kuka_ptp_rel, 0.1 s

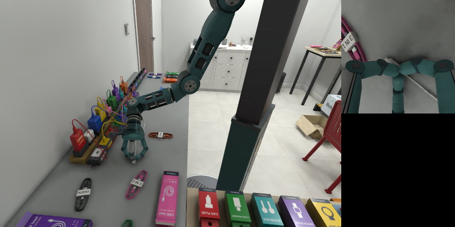R joints -45 14 58 71 -80 75, 222 383 4, -31 37 -88, 57 -67 -48, 4, tips 0 -7 135, 10 6 137, -11 6 137. Torso joints 822. Base. Camera -232 718 580, 52 -67 -53, -79 -62 1

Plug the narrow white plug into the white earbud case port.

PTP_REL {A1 -0.08, A2 -0.03, A3 0.07, A4 -0.01, A5 0.07, A6 0.05}
GRIP(0.0)
SET_thumb({thumb_x 0.0, thumb_y 3.2, thumb_z -1.3})
SET_index({index_x -3.1, index_y -2.0, index_z -2.0})
SET_middle({middle_x 3.0, middle_y -1.0, middle_z -2.0})
